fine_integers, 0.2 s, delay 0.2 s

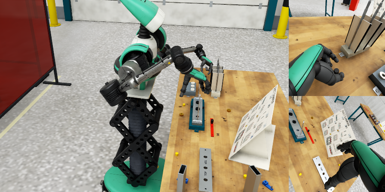R 313 -429 382, -2 -1 -100, 82 57 -2, 96, tips 15 -12 123, 21 106 124, 4 106 125, -13 107 122, -28 104 102. L 394 507 64, -15 -70 -70, -98 21 0, 19, tips 15 -23 124, 16 -71 125, 6 -43 74, -10 -40 66, -22 -39 60. Base. Camera 310 -1621 1012, -16 86 -49, 98 18 0
31288,-42904,38219,-14433,-27752,200,9600,1505,-1208,12305,2108,10569,12422,397,10637,12531,-1252,10675,12160,-2814,10442,10219,39405,50686,6424,15399,-18937,6464,1920,1520,-2283,12404,1552,-7072,12516,627,-4333,7374,-966,-3999,6612,-2158,-3900,5984,0,0,0

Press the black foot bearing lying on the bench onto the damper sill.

31268,-42927,38214,-14430,-27751,197,9600,1492,-1200,12307,2112,10562,12425,393,10631,12533,-1256,10666,12164,-2815,10434,10224,39429,50708,5745,15451,-18966,6410,1919,1517,-2283,12407,1543,-7079,12517,619,-4333,7357,-966,-4000,6619,-2142,-3901,5994,-1,5,1
